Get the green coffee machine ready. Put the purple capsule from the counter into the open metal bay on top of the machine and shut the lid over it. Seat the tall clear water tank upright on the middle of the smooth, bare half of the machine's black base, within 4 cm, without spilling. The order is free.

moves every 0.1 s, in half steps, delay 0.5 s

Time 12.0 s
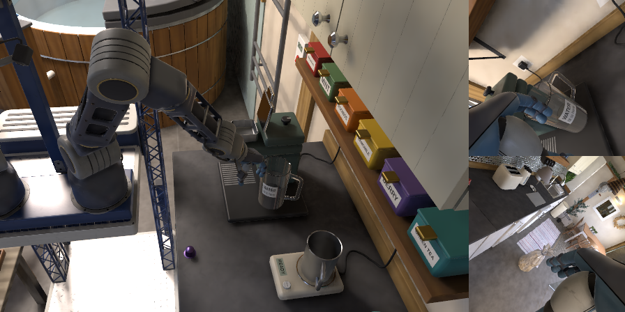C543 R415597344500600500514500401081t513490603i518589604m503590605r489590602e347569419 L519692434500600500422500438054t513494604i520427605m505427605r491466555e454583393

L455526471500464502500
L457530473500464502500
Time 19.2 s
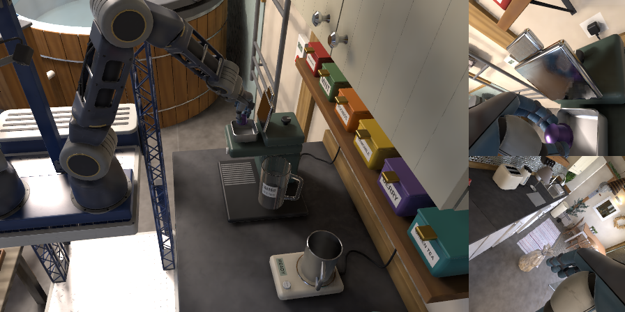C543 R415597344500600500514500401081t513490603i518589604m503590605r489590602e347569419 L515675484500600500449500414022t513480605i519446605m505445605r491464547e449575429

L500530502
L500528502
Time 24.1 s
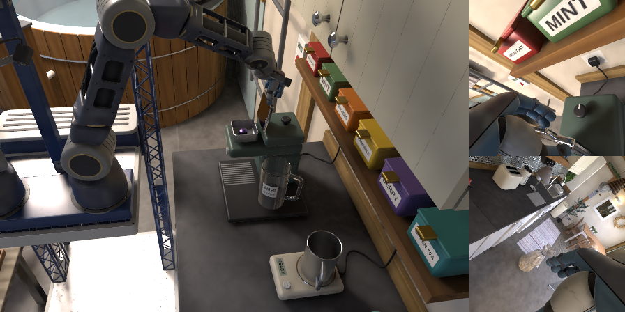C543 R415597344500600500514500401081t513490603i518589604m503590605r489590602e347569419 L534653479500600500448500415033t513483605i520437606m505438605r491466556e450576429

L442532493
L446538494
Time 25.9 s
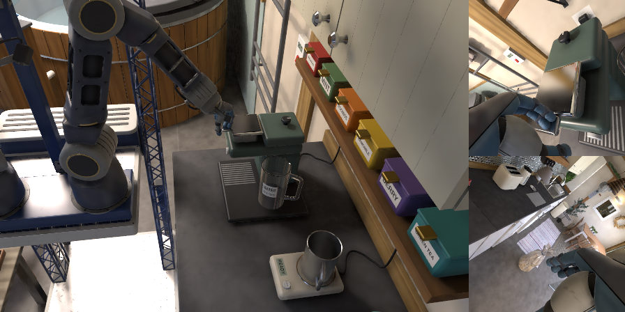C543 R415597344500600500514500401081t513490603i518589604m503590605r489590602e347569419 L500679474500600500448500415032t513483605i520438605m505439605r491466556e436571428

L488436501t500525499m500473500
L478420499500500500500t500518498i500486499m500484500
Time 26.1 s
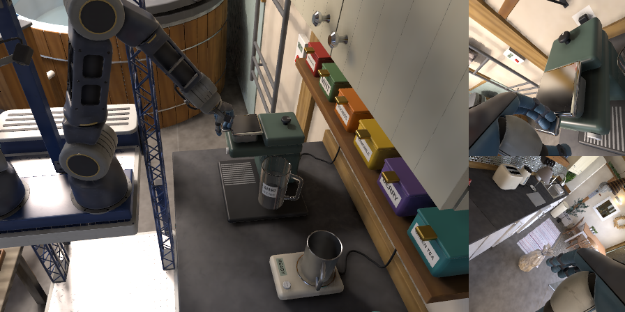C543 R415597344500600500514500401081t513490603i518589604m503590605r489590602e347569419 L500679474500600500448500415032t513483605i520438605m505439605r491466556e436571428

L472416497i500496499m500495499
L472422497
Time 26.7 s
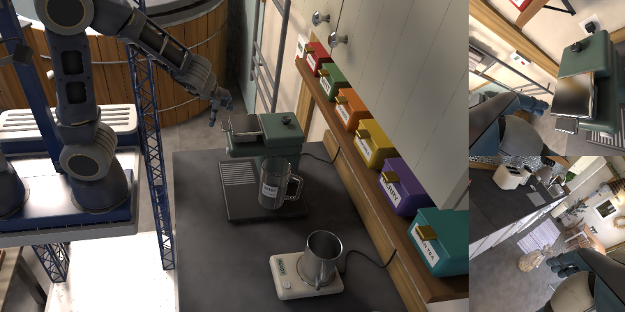C543 R415597344500600500514500401081t513490603i518589604m503590605r489590602e347569419 L496664473500600500448500414080t513509604i520412605m505410606r491466556e423569428

hold
hold
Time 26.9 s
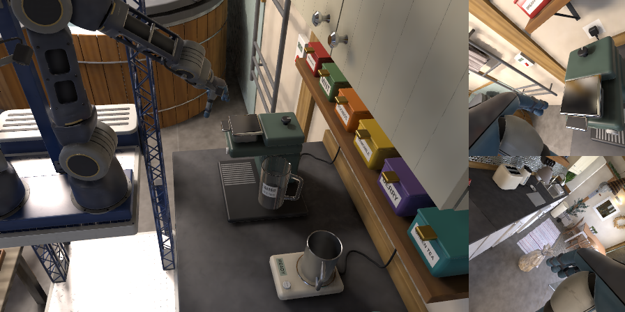C543 R415597344500600500514500401081t513490603i518589604m503590605r489590602e347569419 L493655473500600500448500415080t513511603i520411604m505411605r491466556e410569428

hold
hold
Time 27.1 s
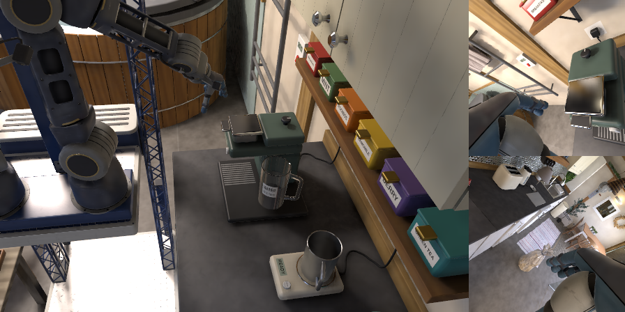C543 R415597344500600500514500401081t513490603i518589604m503590605r489590602e347569419 L492653473500600500448500415080t513511603i520411604m505411605r491466556e408570428

hold
L500500504
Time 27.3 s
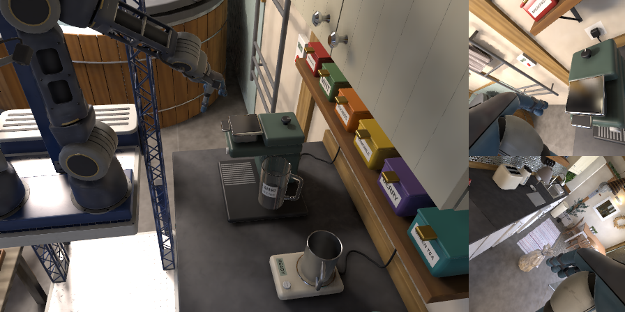C543 R415597344500600500514500401081t513490603i518589604m503590605r489590602e347569419 L492653473500600500448500414080t513511603i520411604m505411605r491466556e408570428

hold
hold
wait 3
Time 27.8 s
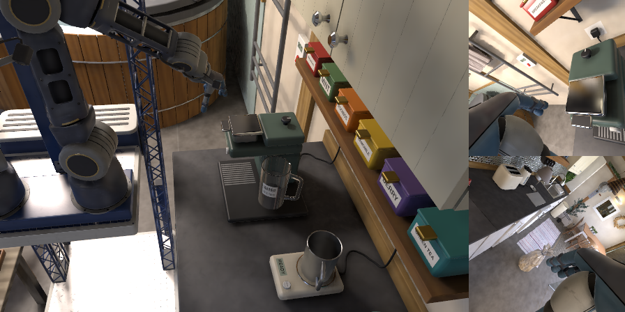C543 R415597344500600500514500401081t513490603i518589604m503590605r489590602e347569419 L492653473500600500448500415080t513511603i520411604m505411605r491466556e408570428

hold
hold
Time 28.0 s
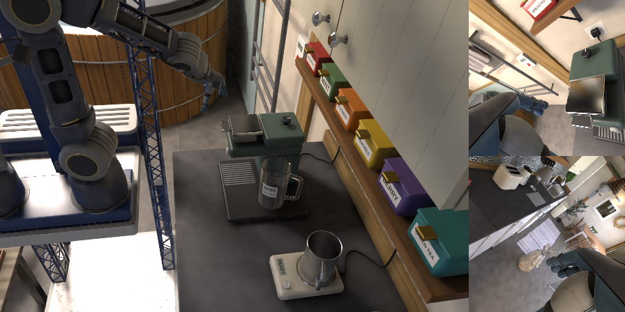C543 R415597344500600500514500401081t513490603i518589604m503590605r489590602e347569419 L492653473500600500448500414080t513511603i520411604m505411605r491466556e408570428

hold
hold
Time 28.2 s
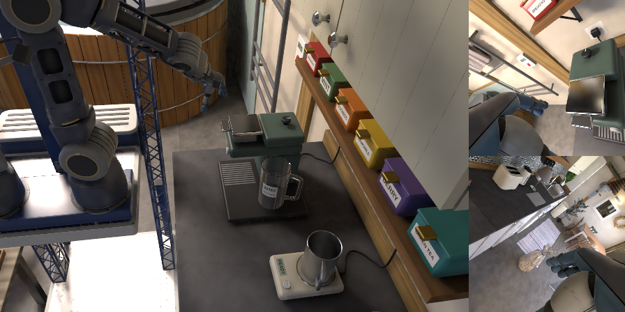C543 R415597344500600500514500401081t513490603i518589604m503590605r489590602e347569419 L492653473500600500448500414080t513511603i520411604m505411605r491466556e408570428

hold
hold
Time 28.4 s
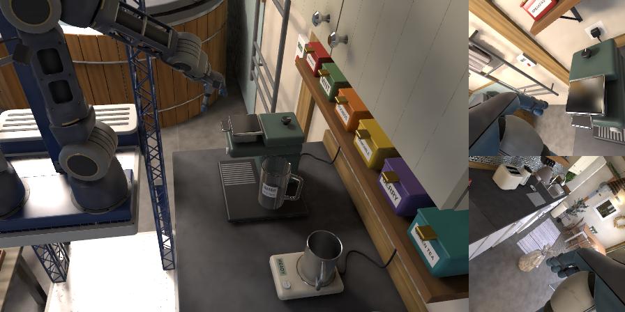C543 R415597344500600500514500401081t513490603i518589604m503590605r489590602e347569419 L492653473500600500448500414080t513511603i520411604m505411605r491466556e408570428

hold
hold
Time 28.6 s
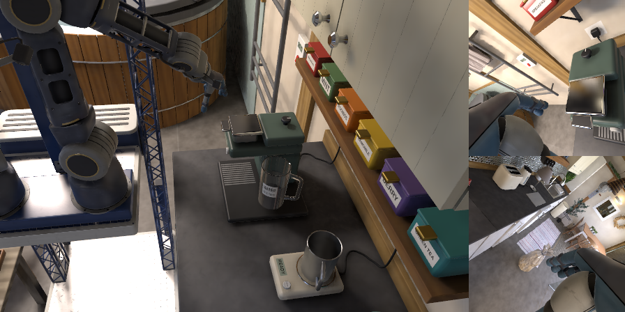C543 R415597344500600500514500401081t513490603i518589604m503590605r489590602e347569419 L492653473500600500448500414080t513511603i520411604m505411605r491466556e408570428

done
